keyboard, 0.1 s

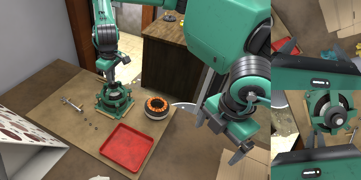R -93 529 610, 0 100 0, -49 0 -87, 9. L 216 431 262, 0 100 0, 46 0 -89, 110. Base. Camera 1446, 1 69 72, 100 -2 0

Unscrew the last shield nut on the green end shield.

R> q10 x1
